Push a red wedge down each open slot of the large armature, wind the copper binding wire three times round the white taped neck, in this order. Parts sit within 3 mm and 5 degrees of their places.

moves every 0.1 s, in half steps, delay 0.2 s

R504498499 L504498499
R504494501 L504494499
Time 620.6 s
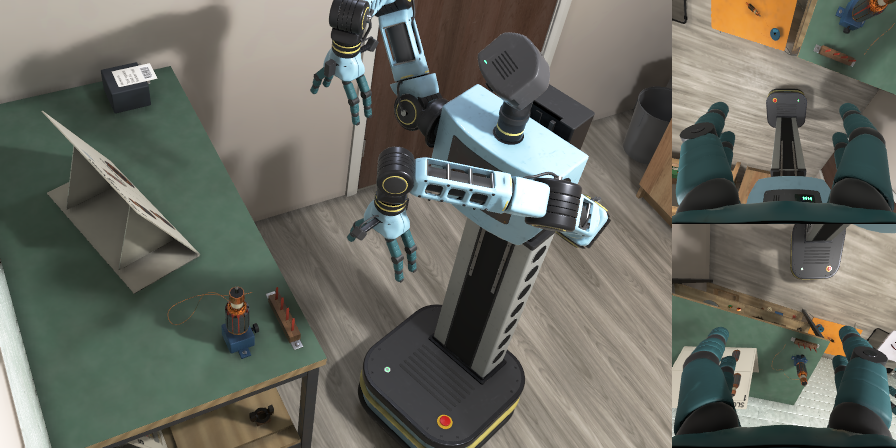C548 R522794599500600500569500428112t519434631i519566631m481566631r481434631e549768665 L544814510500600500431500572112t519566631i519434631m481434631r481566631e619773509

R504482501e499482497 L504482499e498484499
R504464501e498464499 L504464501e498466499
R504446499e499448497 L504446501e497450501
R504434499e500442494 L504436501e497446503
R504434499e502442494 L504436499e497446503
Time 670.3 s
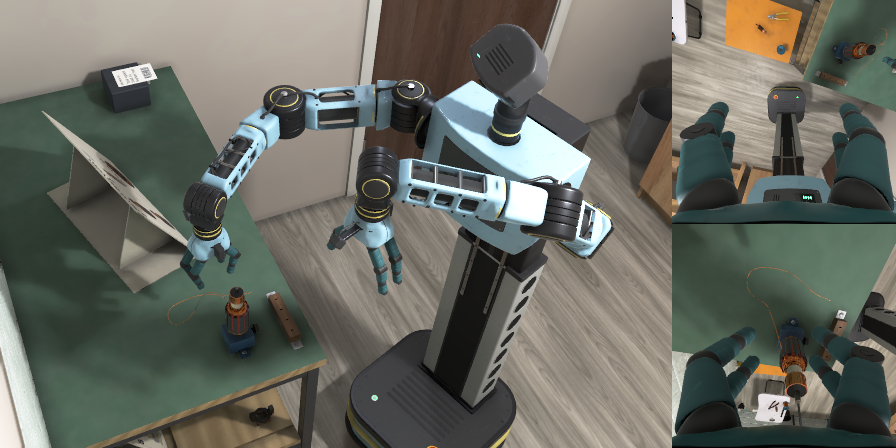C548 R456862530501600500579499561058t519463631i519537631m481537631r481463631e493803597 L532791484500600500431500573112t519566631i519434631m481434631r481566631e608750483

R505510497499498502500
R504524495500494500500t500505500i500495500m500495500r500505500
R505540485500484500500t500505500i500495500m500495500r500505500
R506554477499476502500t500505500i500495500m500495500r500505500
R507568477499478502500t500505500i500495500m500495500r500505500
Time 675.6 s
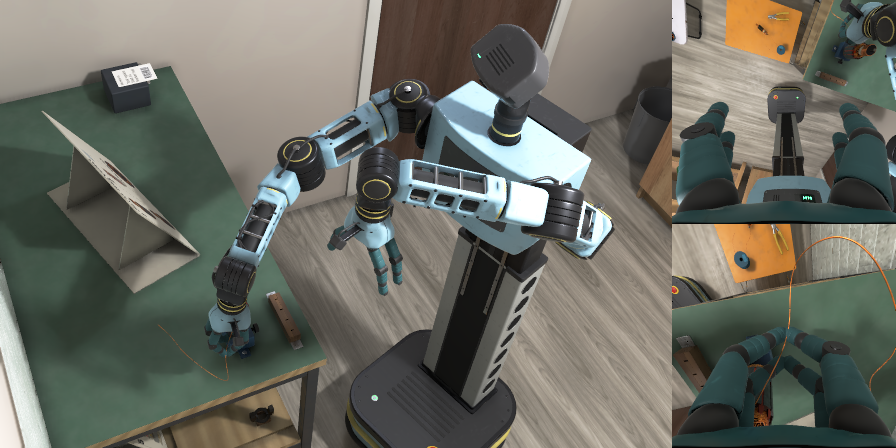C548 R464883497488599491403487481000t519497630i519506631m481505630r481495630e503816571 L533791484500600500431500573112t519566631i519434631m481434631r481566631e608750483

R461498588483640486500
R476498593487640483500
R494498595489634482500e478506573
R510498590494626481500e484502575
R521498576497604482500
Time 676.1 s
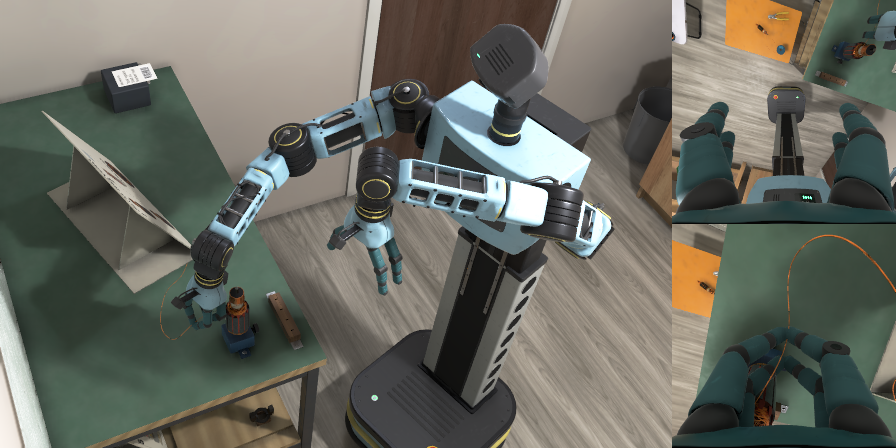C548 R452883514487599491435498576000t519497630i519506631m481505630r481495630e498817584 L532791484500600500431500573112t519566631i519434631m481434631r481566631e608750483

R525498559500574487500
R522498537502544492500
R515500518502522494500
hold
hold
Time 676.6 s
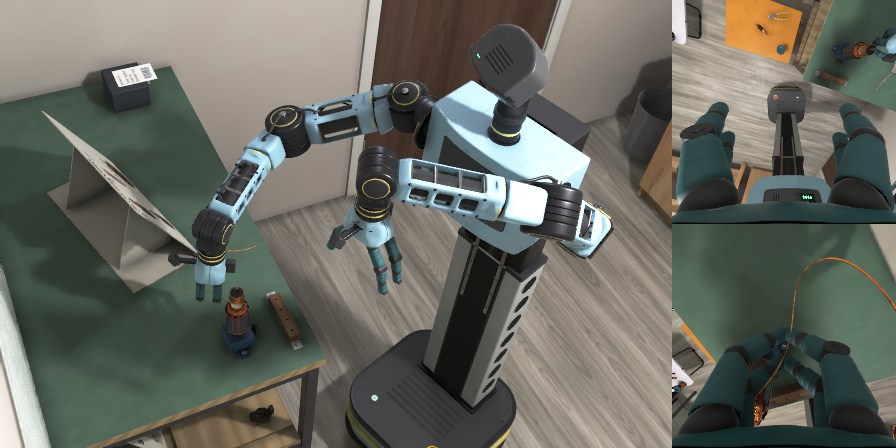C548 R455883529493600495500505600000t519497630i519506631m481505630r481495630e495818598 L532791485500600500431500573112t519566631i519434631m481434631r481566631e608751483

hold
hold
hold
hold
Rm500470479
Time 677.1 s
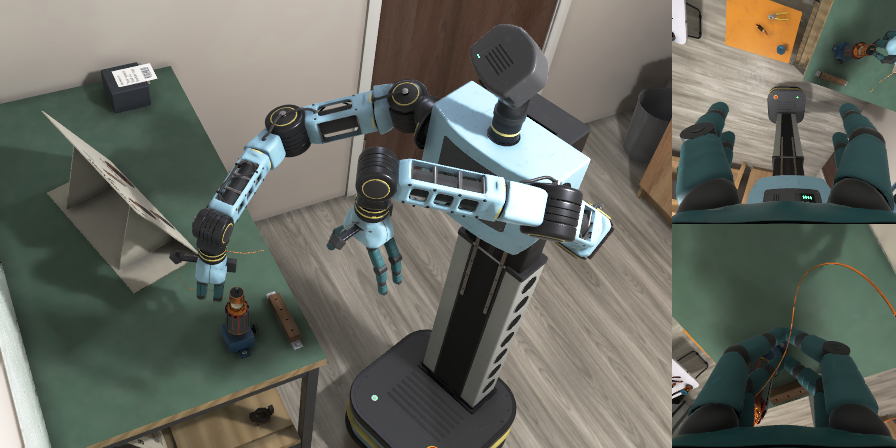C548 R455883529495600496504504600000t519497630i519506631m481505630r481495630e495818599 L532791484500600500431500573112t519566631i519434631m481434631r481566631e608751483

R503498499t500513492i500477485m500479486r500521486
R501496496t500490500i500502497m500504498r500496498
R501494496t500476501i500526500m500527501r500473501
R501490496t500472501i500529501m500529501r500471501
R501482496t500476500i500526501m500526501r500474501
R501466496t500487500m500514500
R503448499i500506500
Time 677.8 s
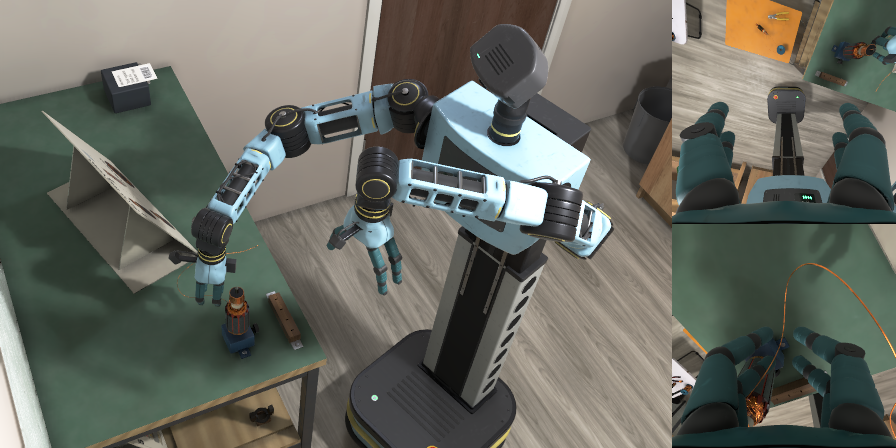C548 R455882529495600496504504600031t519476631i519523631m481523631r481477631e495818598 L532791484500600500431500573112t519566631i519434631m481434631r481566631e608751483

R502418501
R501396503500490500500
R501394504503452499500
R499406508504410499500e492456498
R496428513505380497500
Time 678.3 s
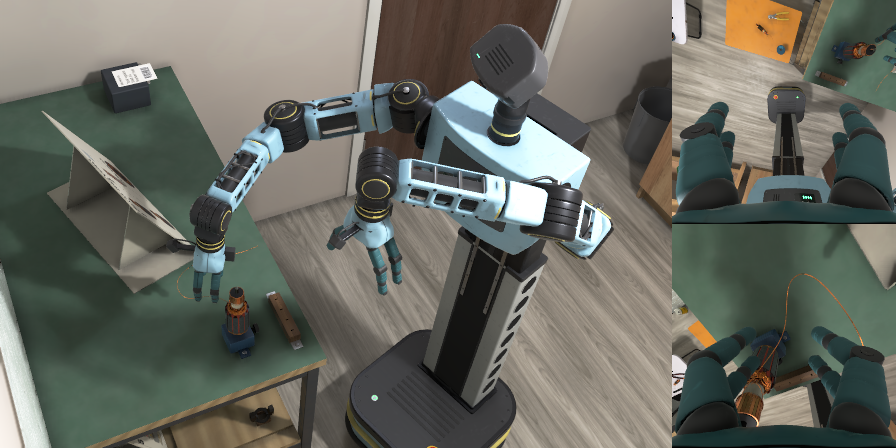C548 R455870529494600496503505600057t519463631i519536631m481537631r481463631e494814599 L532791484500600500431500573112t519566631i519434631m481434631r481566631e608751483

R492448516505368497500
R491466522507364498500
R487478527506362500500
R484488535506362500500
R480494542506366502500
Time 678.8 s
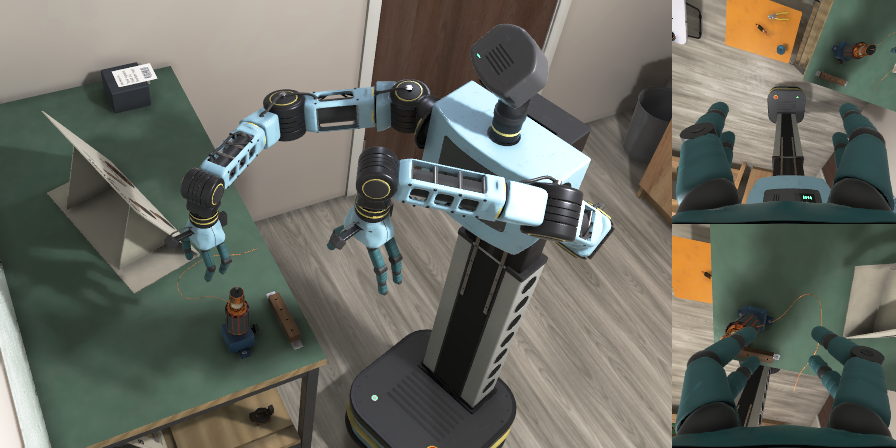C548 R453855531499600496429502571057t519463631i519537631m481537631r481463631e493807599 L532791484500600500431500573112t519566631i519434631m481434631r481566631e608751483

R477498545506384502500e499490515
R479500544504410501500e499490516
R486502531502446501500
hold
hold
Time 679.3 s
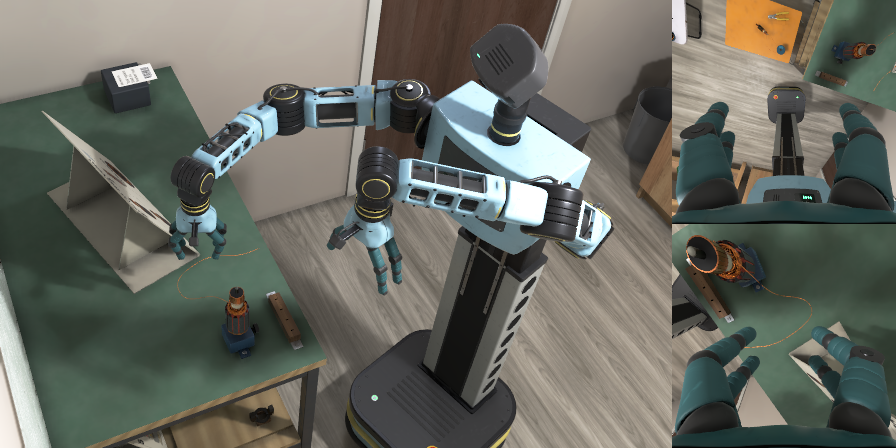C548 R448854540500600500401500487057t519463631i519537631m481537631r481463631e493805603 L532791484500600500431500573112t519566631i519434631m481434631r481566631e608750483

hold
hold
hold
R504498506500474500500t500505500i500495500m500495500r500505500
R505498510500444500500
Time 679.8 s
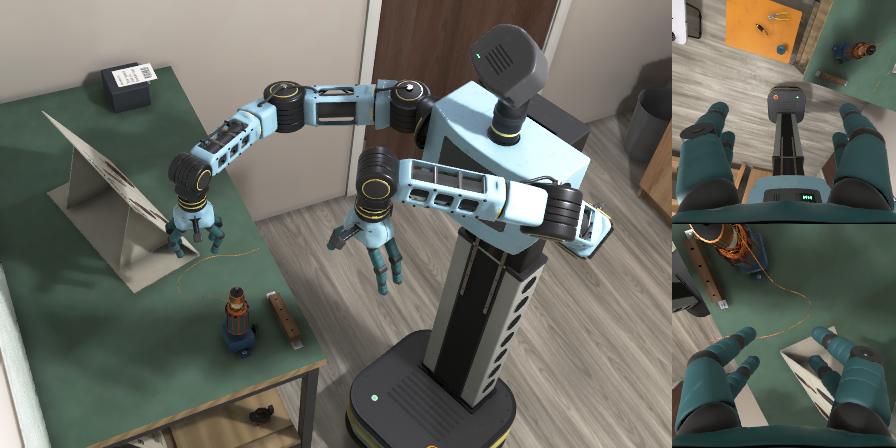C548 R447854542500600500403500476057t519463631i519537631m481537631r481463631e493805604 L532791484500600500431500573112t519566631i519434631m481434631r481566631e608751483

R506500513500412500500t500505500i500495500m500495500r500505500
R506502513500390500500i500497500m500497500r500503500
R507504511500378500500t500507498i500489498m500489498r500511498
R505506510502374501500t500503499i500496499m500496499r500504499e501498504
R506508508502372501500t500499500i500501500m500501500r500500501e499496502
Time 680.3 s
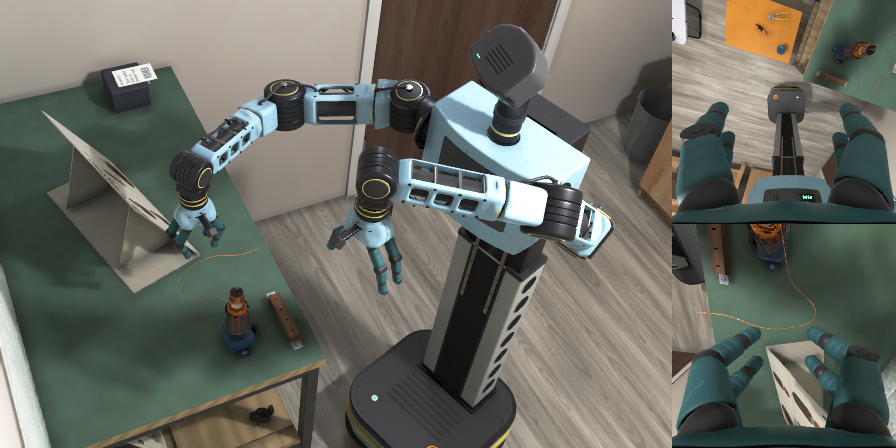C548 R447854544500600500422500437047t519469631i519532631m481532631r481468631e493805606 L532791484500600500431500573112t519566631i519434631m481434631r481566631e608751483

R504510506502372501500t500497501i500504501m500504501r500496501e500498500
R504512506500370500500r500497501
R503514503500374500500
R503514503501392498500
R503514503502414501500
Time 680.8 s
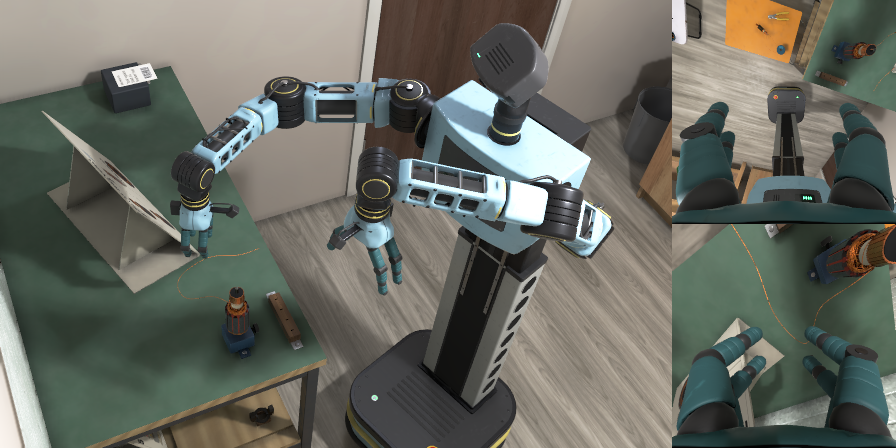C548 R448857545499600500506500400044t519470631i519530631m481530631r481470631e493805608 L532791484500600500431500573112t519566631i519434631m481434631r481566631e608750483

R504508501500448500500
R504504501500474500500
hold
hold
hold
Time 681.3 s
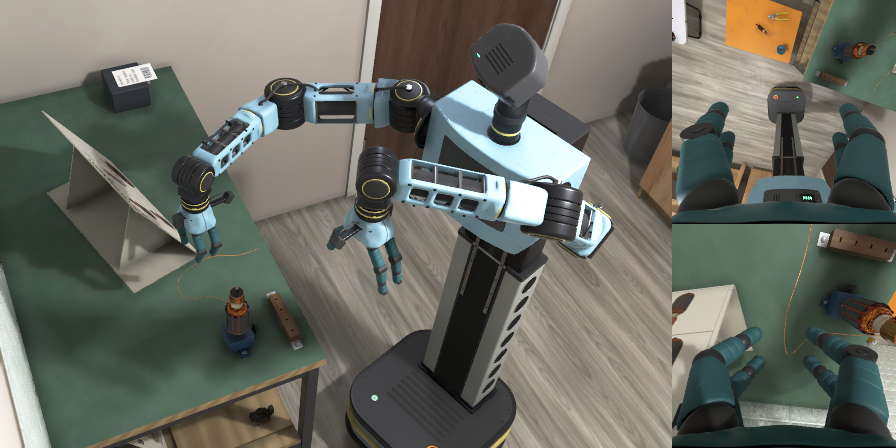C548 R448859546500600500559500420044t519470631i519530631m481530631r481470631e493806608 L532791484500600500431500573112t519566631i519434631m481434631r481566631e608750483

R497514495506504494500t500505500i500495500m500495500r500505500
R491530489511504485500
R488548486515506480500t500505500i500495500m500495500r500505500
R490556486515506480500t500505500i500495500m500495500r500505500
R499554491511504487500t500505500i500495500m500495500r500505500
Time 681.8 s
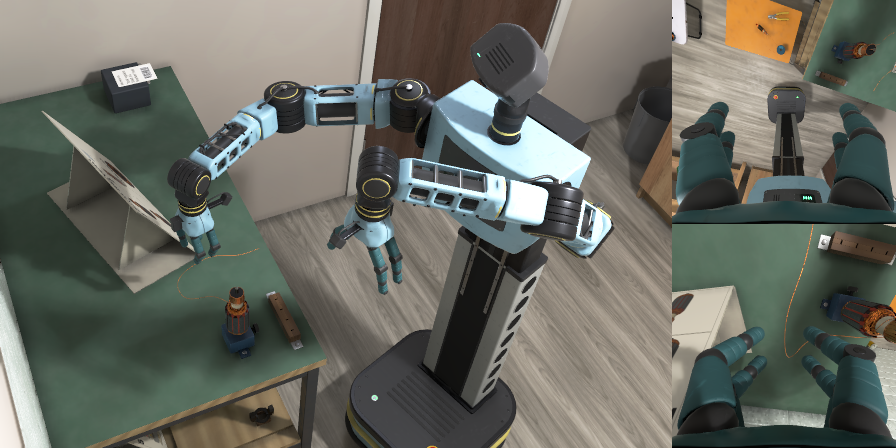C548 R447862545504600503559500419038t519473631i519527631m481527631r481473631e493807603 L532791485500600500431500573112t519566631i519434631m481434631r481566631e608750483

R505544497506502494500t500505500i500495500m500495500r500505500
R508526502t500505500i500495500m500495500r500505500
R505512504t500505500i500495500m500495500r500505500
Rt500505500i500495500m500495500r500505500
Rt500505500i500495500m500495500r500505500
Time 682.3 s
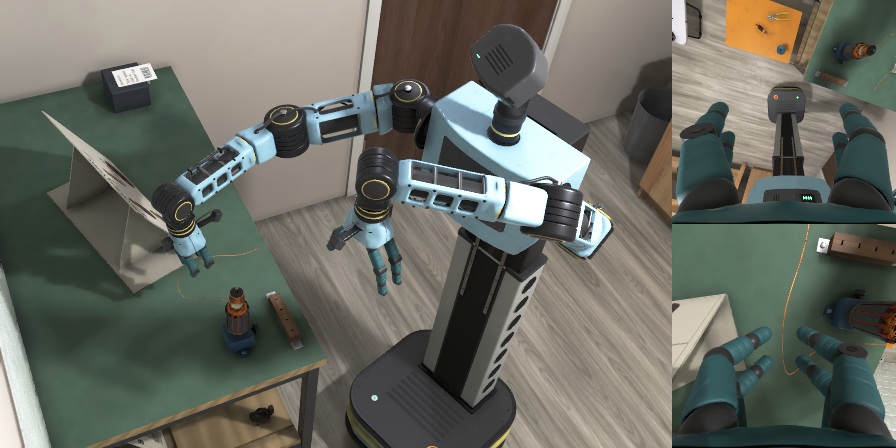C548 R446872543514598510557500418023t519481631i519520631m481520631r481480631e495810590 L532791484500600500431500573112t519566631i519434631m481434631r481566631e608750483

R504498499t500505500i500495500m500495500r500505500
Rt500505500i500495500m500495500r500505500
Rt500505500i500495500m500495500r500505500
Rt500505500i500495500m500495500r500505500
Rt500505500i500495500m500495500r500505500
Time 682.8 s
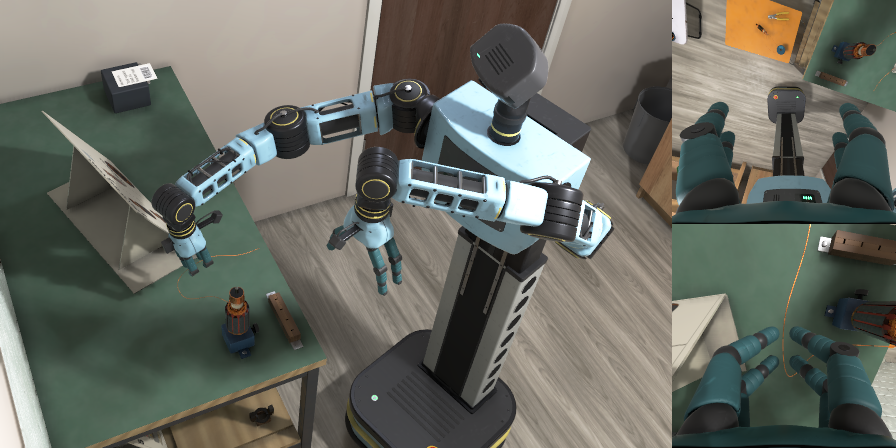C548 R446873543514599510557500418008t519488631i519513631m481513631r481487631e495810590 L532791484500600500431500573112t519566631i519434631m481434631r481566631e608750483

Rt500504500i500495500m500495500r500505500
Rt500505500i500495500m500495500r500505500
Rt500506500i500494500m500495500r500506500
Rt500506499i500493499m500494499r500506499
Rt500504498i500495498m500496498r500504498
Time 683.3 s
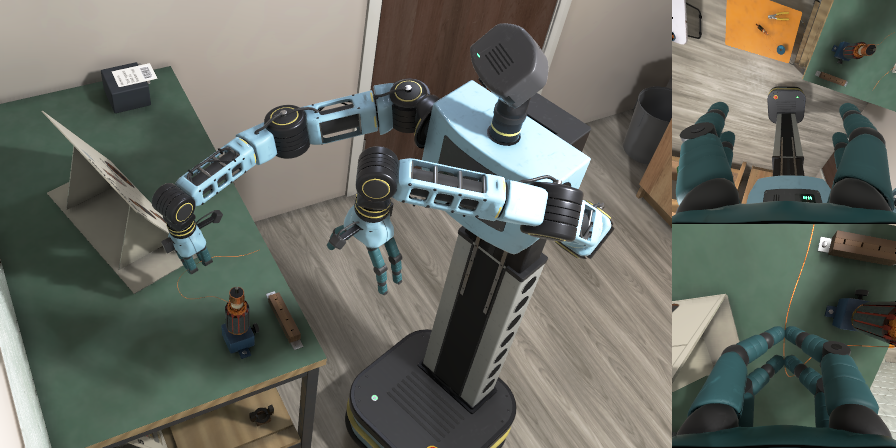C548 R446873544514599510557500418000t519494632i519508632m481507632r481493632e495810590 L532791484500600500431500573112t519566631i519434631m481434631r481566631e608750483

Rt500513493i500481490m500482491r500517491
Rt500521488i500470481m500471482r500529482
Rt500526483i500463473m500464474r500535474
Rt500525484m500465475
Ri500464474
Rm500466475
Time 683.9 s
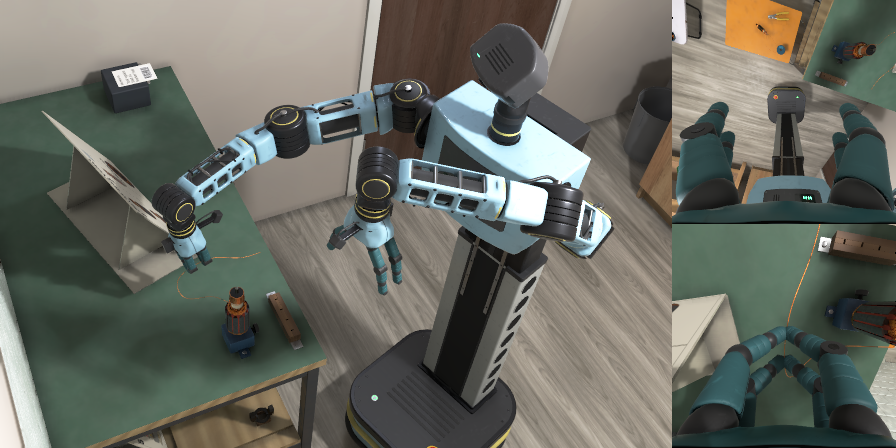C548 R446873544514599510557500418000t519497631i519507632m481505632r481495632e495810590 L532791484500600500431500573112t519566631i519434631m481434631r481566631e608750483

hold
hold
R506498502
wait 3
R503498516500498500500
R503498530499494502500
R503498549501486504500e492494556
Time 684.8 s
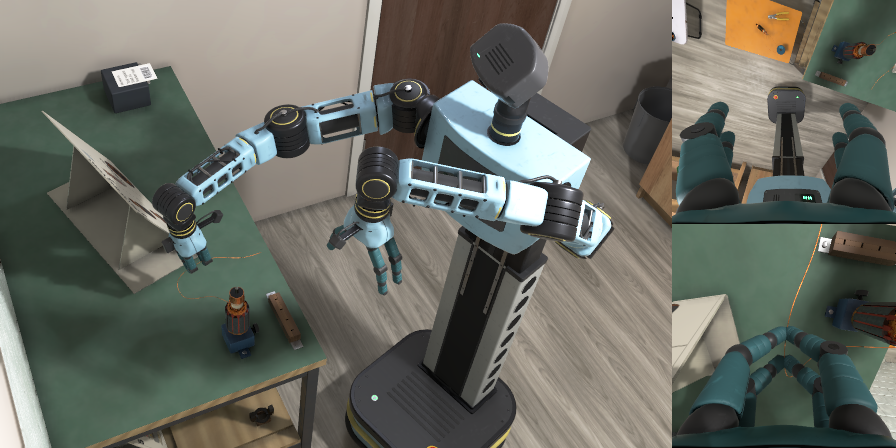C548 R446873544514599510557500418000t519497631i519507632m481505632r481495632e495811590 L532791484500600500431500573112t519566631i519434631m481434631r481566631e608750483

R506498565500478506500
R512498578501462509500
R522498585501446511500
R534498589499428508500
R545498586500418506500
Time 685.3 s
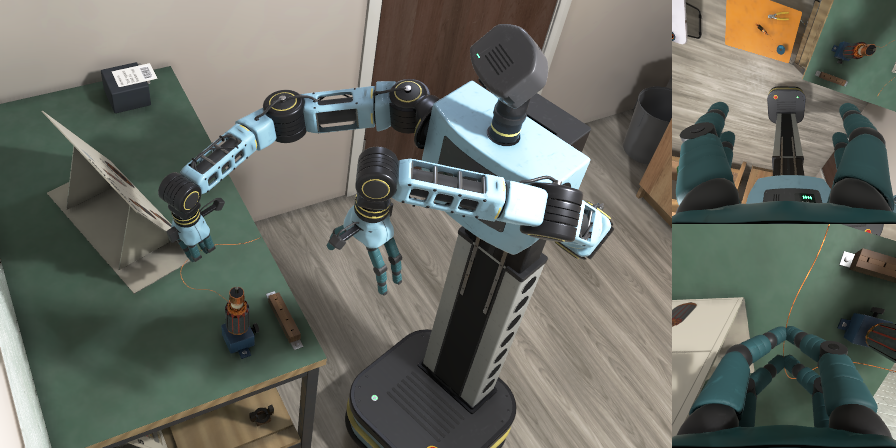C548 R446873554509599511567503426000t519497631i519507632m481505632r481495632e493810604 L532791484500600500431500573112t519566631i519434631m481434631r481566631e608750483

R560498581500414500500
R572498570499416496500
R585498555501434490500
R590498540502454488500
R568500524501476490500
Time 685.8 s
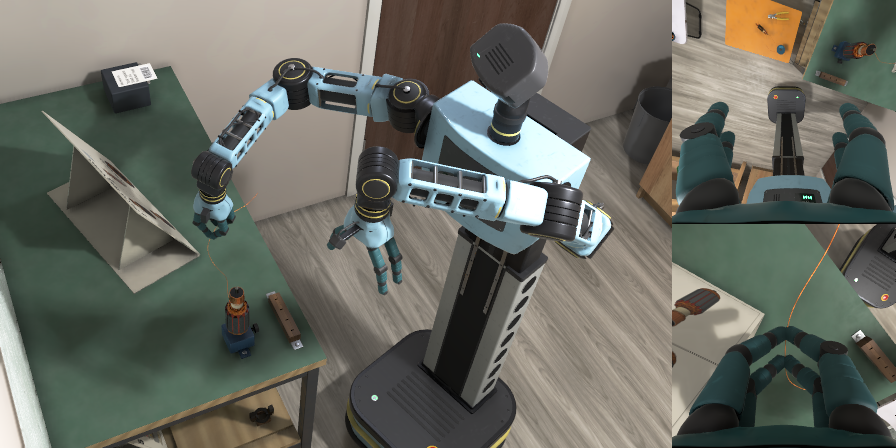C548 R455873572497599512596506474000t519497631i519507632m481505632r481495632e498807629 L532791484500600500431500573112t519566631i519434631m481434631r481566631e608751483

hold
R514500502
hold
hold
hold
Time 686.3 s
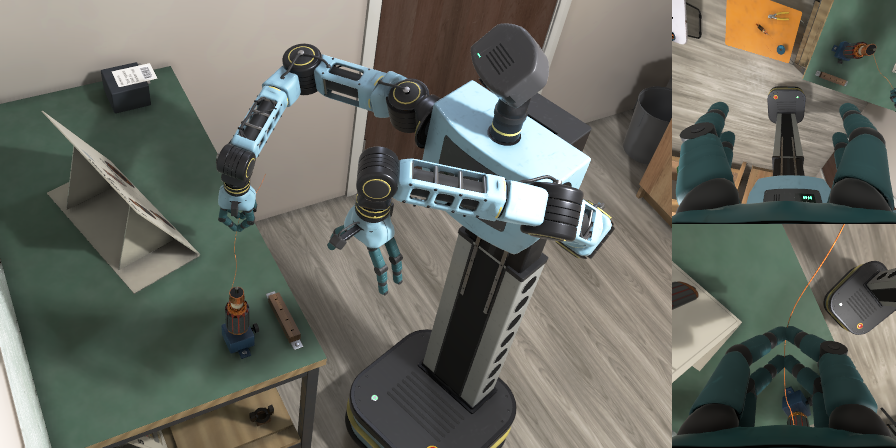C548 R467873577499599512600501495000t519497631i519507632m481505632r481495632e502805638 L532791484500600500431500573112t519566631i519434631m481434631r481566631e608751483

R538498500501500498500
R575498497499500496500
R602498489
R610498479498500493500
R612498465499500491500
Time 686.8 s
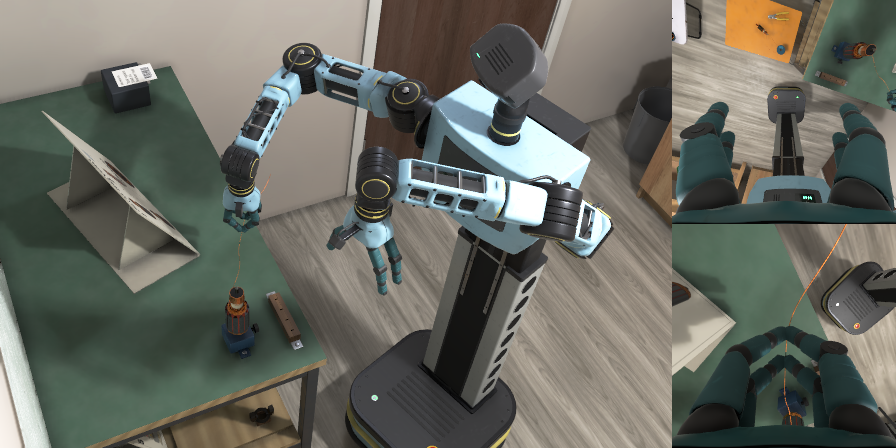C548 R472873577501599512600500494000t519497631i519507632m481505632r481495632e503805639 L532791484500600500431500573112t519566631i519434631m481434631r481566631e608751483

R612500455497502491500
R610500439497502491500e479510462
R608500426496504492500
R602500414494506492500
R596500405494510494500
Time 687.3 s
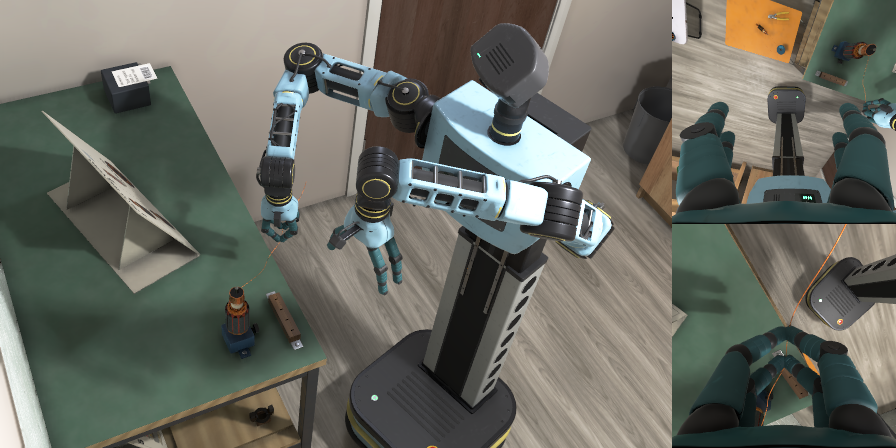C548 R495873569505599511600495494000t519497631i519507632m481505632r481495632e502805638 L532791484500600500431500573112t519566631i519434631m481434631r481566631e608751483

R586500398494516494500
R576498390493524496500
R564498382494536498500
R553498376494546498500
R542500373496556499500e497524381
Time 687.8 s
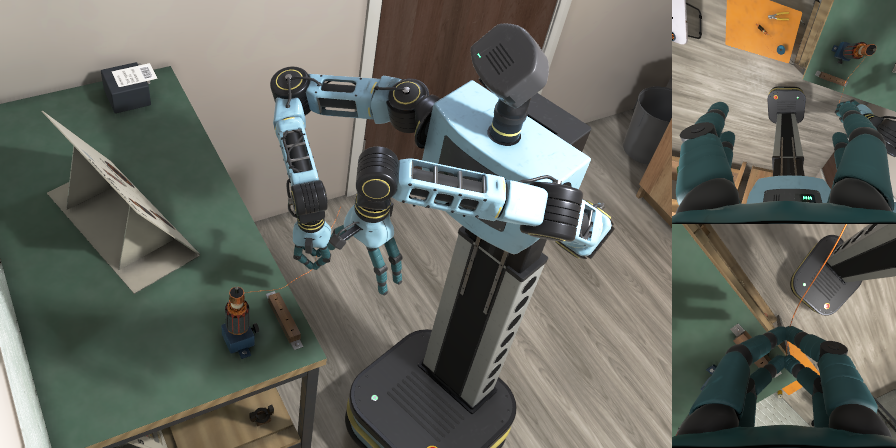C548 R514873549510599507598491485000t519497631i519507632m481505632r481495632e496811621 L532791484500600500431500573112t519566631i519434631m481434631r481566631e608751483

R530500369496564501500e505518384
R514500368495570503500e512512386
R499500367494574504500
R484500369491576508500
R470500372487578513500
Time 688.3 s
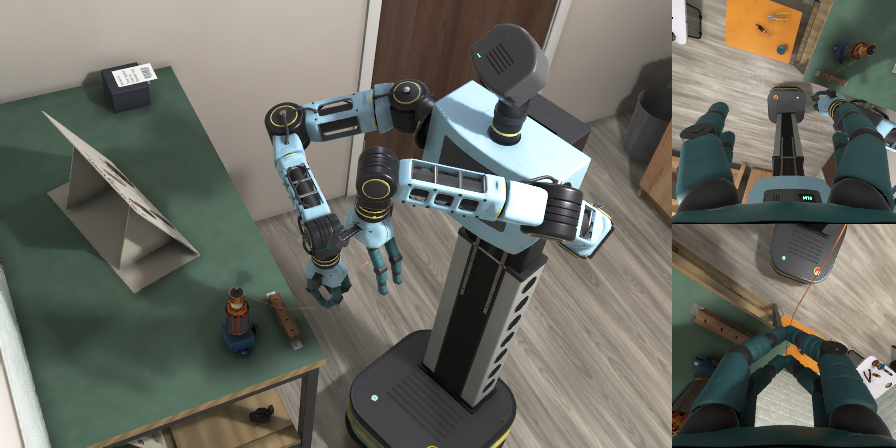C548 R522874522512599500584490447000t519497631i519507632m481505632r481495632e495816596 L532791484500600500431500573112t519566631i519434631m481434631r481566631e608750483

R456500378484578516500
R443500385482580517500
R428500392479580518500
R424500405477576518500
R441500436481554513500
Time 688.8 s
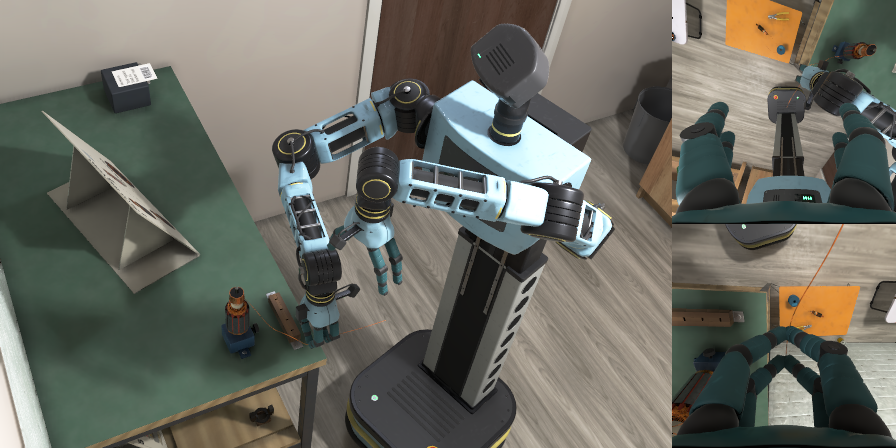C548 R515874495501599490544490411000t519497631i519507632m481505632r481495632e501817576 L533791484500600500431500573112t519566631i519434631m481434631r481566631e608750483

R468498469
R489498490494510504500
hold
hold
hold
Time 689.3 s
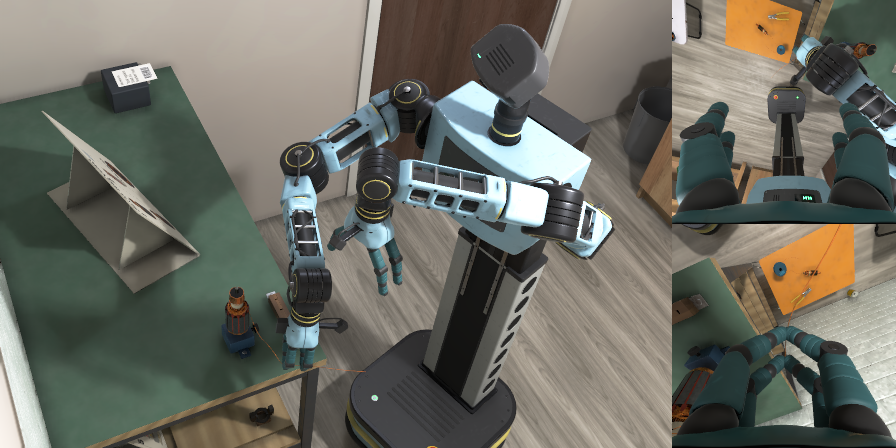C548 R504875482489598482511483402000t519497631i519507632m481505632r481495632e505817569 L533791484500600500431500573112t519566631i519434631m481434631r481566631e608750483

hold
hold
R499498502
hold
R499498502
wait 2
R465500478491528503500e508494484
R428500457482554505500e517492468
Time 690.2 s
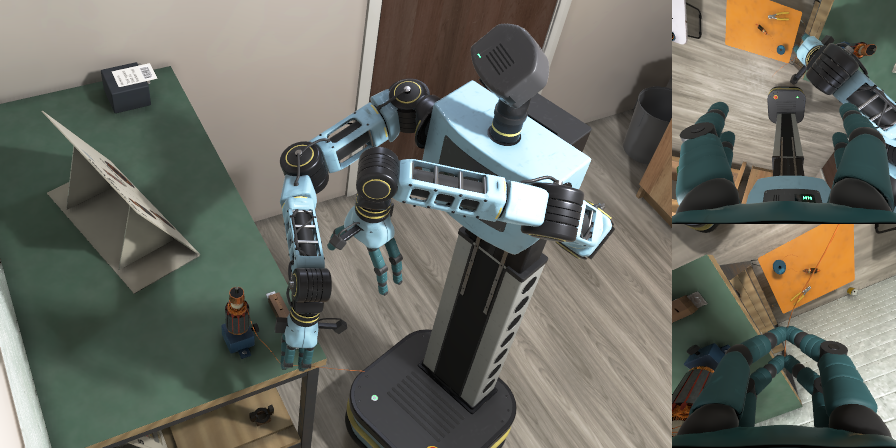C548 R503875482488598481511483402000t519497631i519507632m481505632r481495632e505817569 L533791484500600500431500573112t519566631i519434631m481434631r481566631e608750483

R395500449475574506500
R382498457473580506500
R375498471470582503500
R373496488466580500500
R372494506466580495500
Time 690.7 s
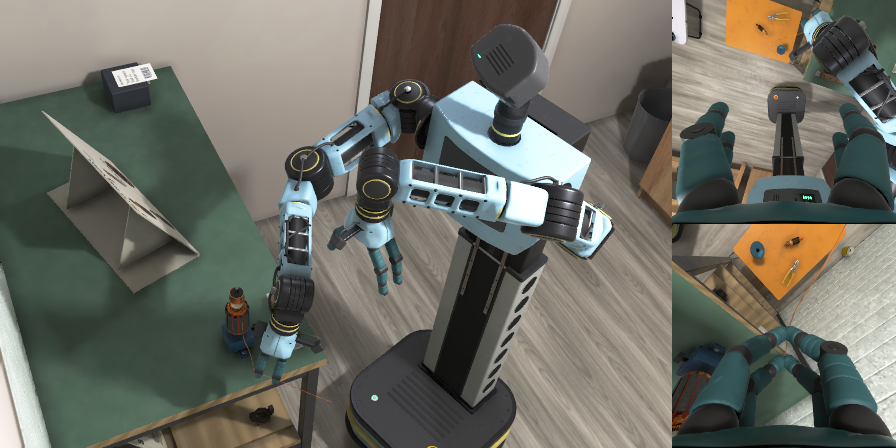C548 R488875474478595477476472407000t519497631i519507632m481505632r481495632e508816563 L533791484500600500431500573112t519566631i519434631m481434631r481566631e608750483

R370492523465580493500
R376492539466582489500
R381494556465582486500
R388492571466582482500
R398492586465580478500
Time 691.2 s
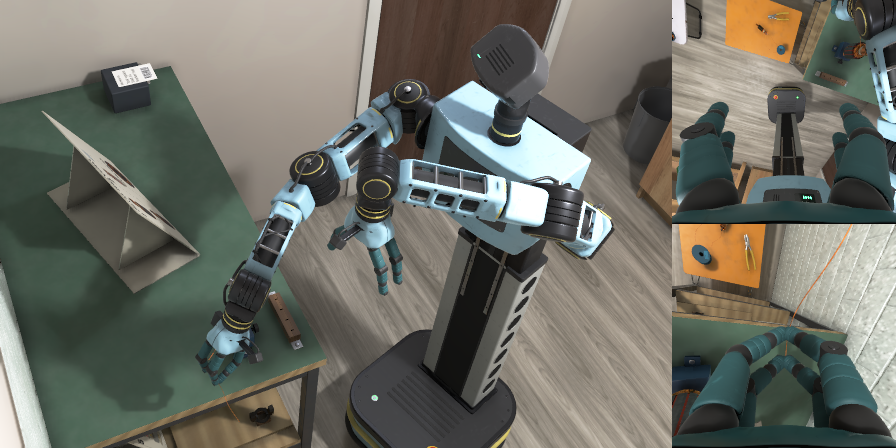C548 R460874474468590471428457445000t519497631i519507632m481505632r481495632e511815560 L533791484500600500431500573112t519566631i519434631m481434631r481566631e608750483

R411492599468582475500
R424494610469582473500e455504574
R440494617473584472500
R455494624476584469500
R474496630479586468500
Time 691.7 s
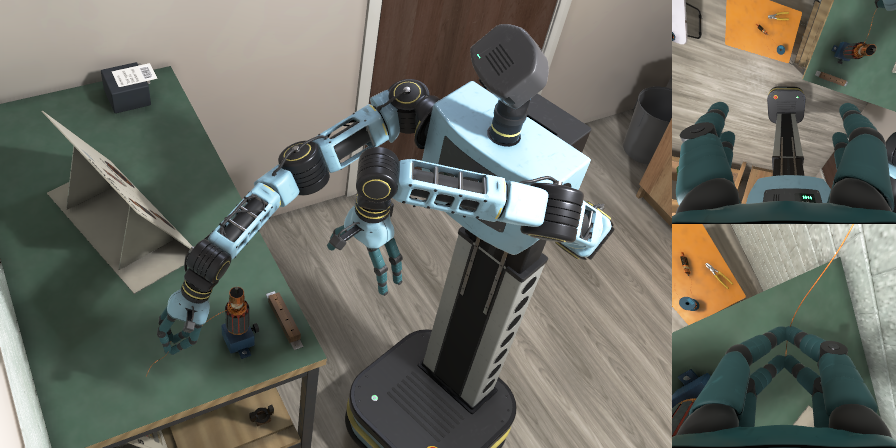C548 R438873492465589471406466508000t519497631i519507632m481505632r481495632e504816570 L532791484500600500431500573112t519566631i519434631m481434631r481566631e608750483

R489496631484590465500
R508498629488592467500
R525500624494592467500e487502584
R539500612500590468500
R550502598504584470500
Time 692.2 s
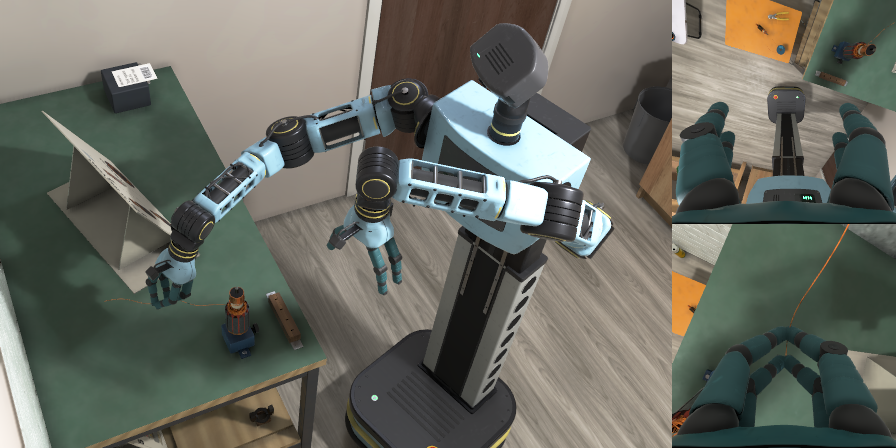C548 R432872519470593478427492568000t519497631i519507632m481505632r481495632e496818592 L532791484500600500431500573112t519566631i519434631m481434631r481566631e608750483

R557502582507578473500
R558502567507570477500
R551502548508556482500
R541500535506540487500
R526500517505524491500
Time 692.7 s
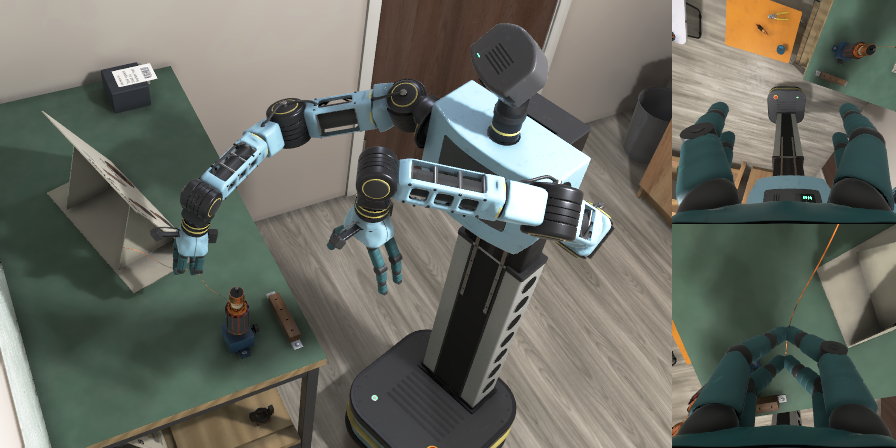C548 R441873540481598495479501598000t519497631i519507632m481505632r481495632e496819607 L532791484500600500431500573112t519566631i519434631m481434631r481566631e608750483

R515498507
hold
hold
hold
hold
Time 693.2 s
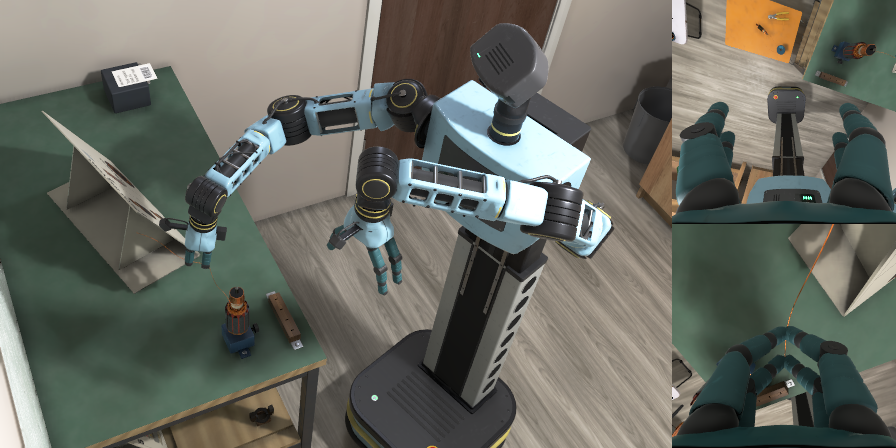C548 R446873545486599501498499600000t519497631i519507632m481505632r481495632e496819609 L532791484500600500431500573112t519566631i519434631m481434631r481566631e608750483

hold
R506498500
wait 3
R503498499t500523485m500467476r500534476
R499498497t500511492i500477485m500480486r500521486
R497496495t500486499i500506497m500508498r500492498
R496494494t500472500i500528499m500526500r500475500
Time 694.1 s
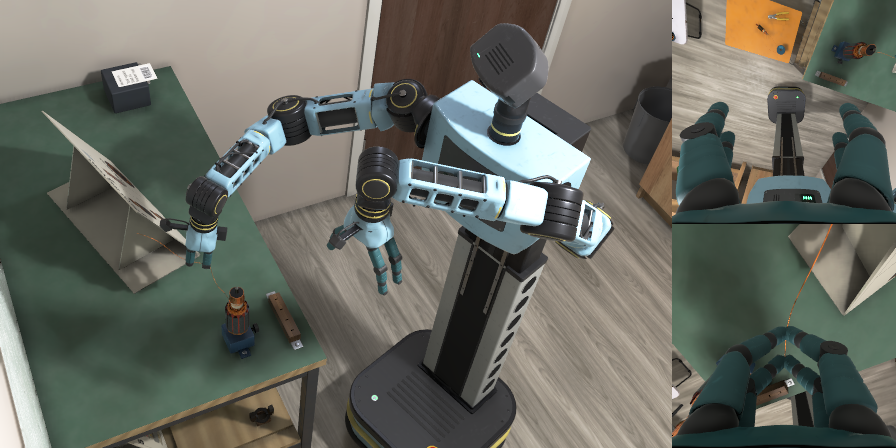C548 R447873545486599501498499600000t519497631i519507632m481505632r481495632e496819609 L532791484500600500431500573112t519566631i519434631m481434631r481566631e608750483

R496490494t500467501i500533500m500530501r500467500
R496482494t500478500i500526500m500526500r500474500
R499466496i500512499m500514499
R501450498500496500500i500503500r500495500
R505436497500472500500m500502500
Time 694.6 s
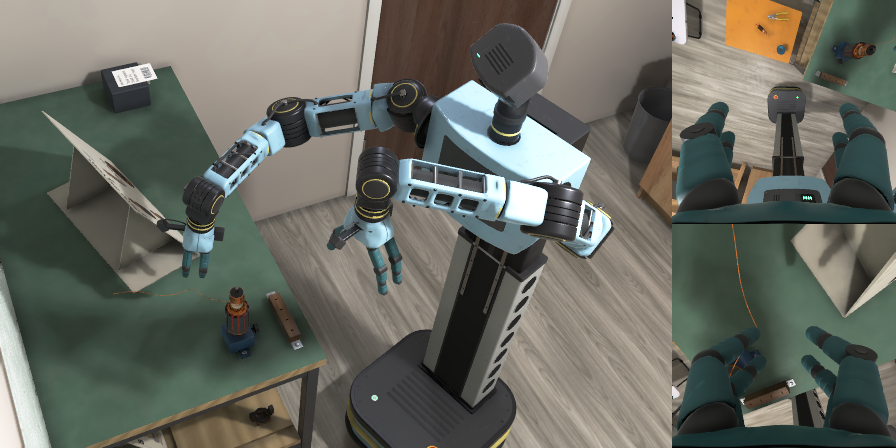C548 R445872544487599501498499600053t519465631i519534631m481532632r481468631e496819607 L532791484500600500431500573112t519566631i519434631m481434631r481566631e608750483

R508434496500442500500
R510446495501406498500e493474508
R509462492501382496500e496476507
R509476492501368496500
R509482490503362497500
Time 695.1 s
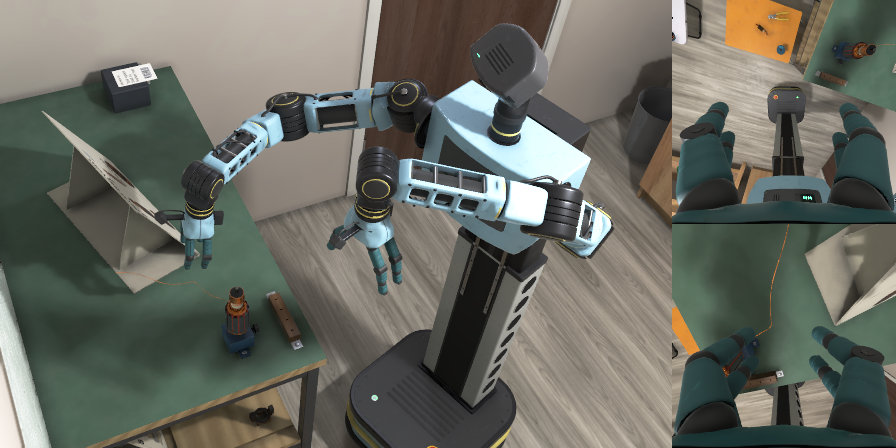C548 R446860543487599497470499595058t519463631i519537631m481538631r481463631e495815608 L532791484500600500431500573112t519566631i519434631m481434631r481566631e608750483

R512486489503360499500
R512490489503360499500
R513492487503360499500
R513494487504360499500
R515496486504360501500e497490465
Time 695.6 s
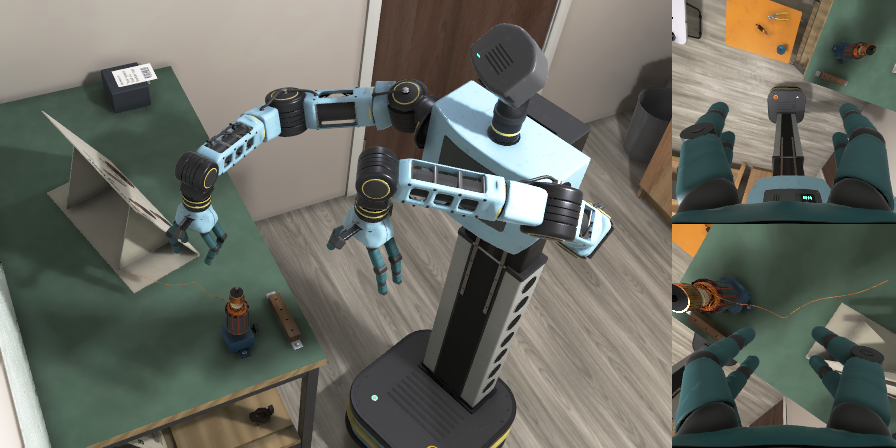C548 R447857541496599490403499525058t519463631i519537631m481538631r481463631e494812608 L532791484500600500431500573112t519566631i519434631m481434631r481566631e608750483

R515498486504360501500e499488466
R516500484504360501500e499486464
R516500484503362503500
R516502482501362503500
R518502485501362503500
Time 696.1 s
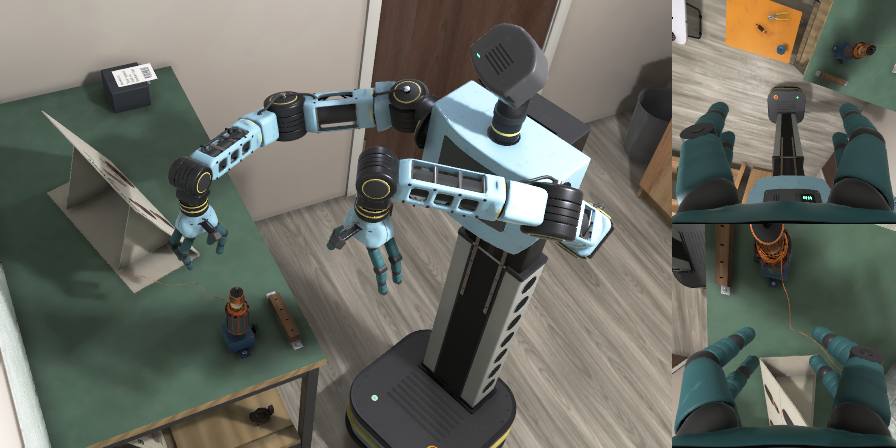C548 R450856538505600494430499429058t519463631i519537631m481538631r481463631e493810602 L532791484500600500431500573112t519566631i519434631m481434631r481566631e608750483

R518504483501360503500
R518504483501360504500
R518504483499360504500
R518506483499360504500e501494490
R520508485497360503500
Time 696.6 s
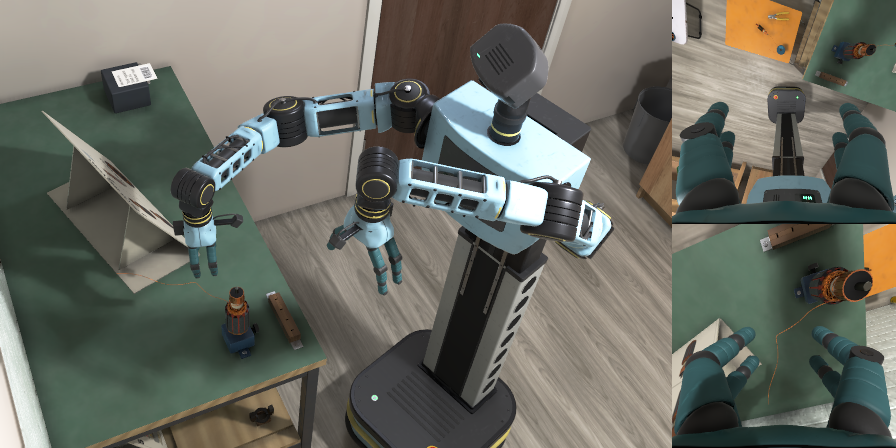C548 R453857534505600501525500403058t519463631i519537631m481538631r481463631e494809597 L532791484500600500431500573112t519566631i519434631m481434631r481566631e608750483

R518508485497362503500
R518508485497362501500
R518510485497360501500
R517512487497360501500
R514514488496364499500e501498498
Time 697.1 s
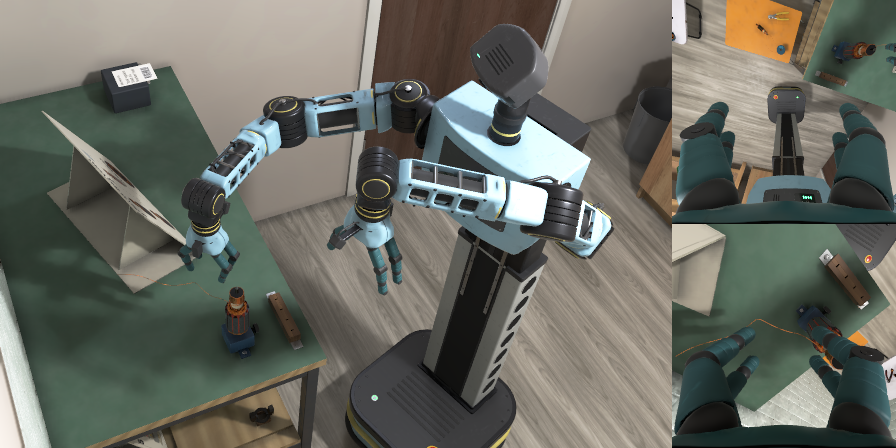C548 R456859531501600502596500473058t519463631i519537631m481538631r481463631e494809596 L532791484500600500431500573112t519566631i519434631m481434631r481566631e608750483

R511514491496382499500
R508512496498406499500
R505506497498442499500
hold
R504500499
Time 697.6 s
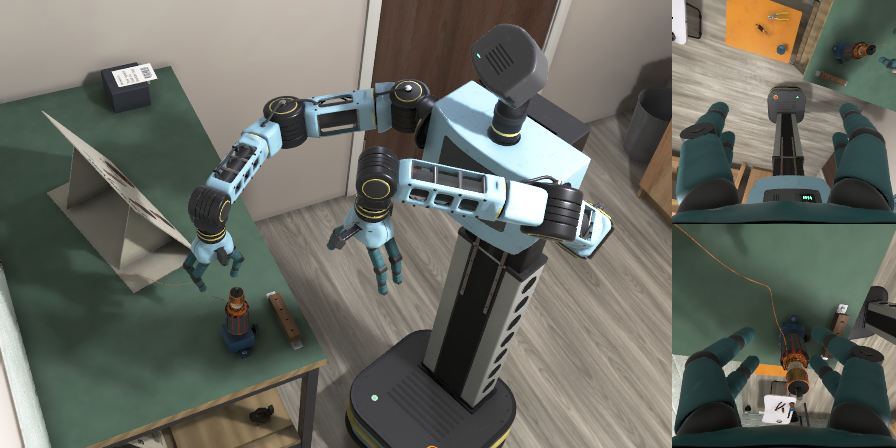C548 R458862528500600500579500561058t519463631i519537631m481538631r481463631e494809596 L532791484500600500431500573112t519566631i519434631m481434631r481566631e608750483

hold
R504498501
hold
hold
R503508499t500505500i500495500m500495500r500505500
R503522499499498502500
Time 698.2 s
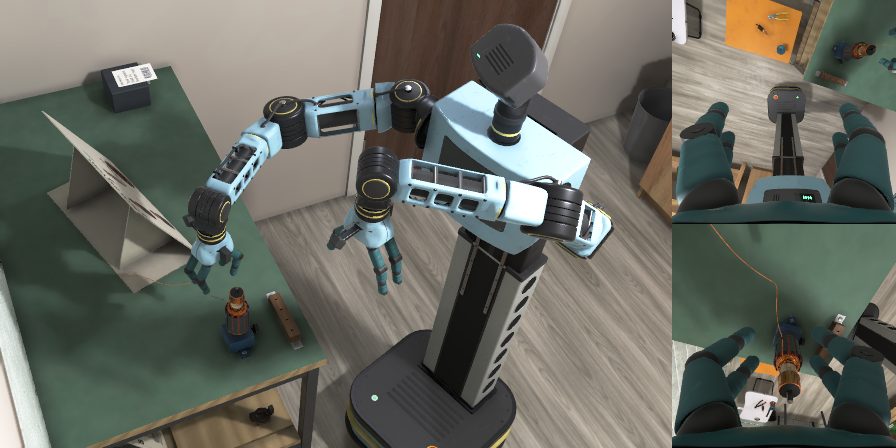C548 R458863528500600500571500570058t519463631i519537631m481538631r481463631e494810596 L532791484500600500431500573112t519566631i519434631m481434631r481566631e608750483

R501540496t500505500i500495500m500495500r500505500
R500554494499496502500t500505500i500495500m500495500r500505500
R502566494t500505500i500495500m500495500r500505500
R502572494t500505500i500495500m500495500r500506500
R503570499t500505500i500494500m500495500r500506500
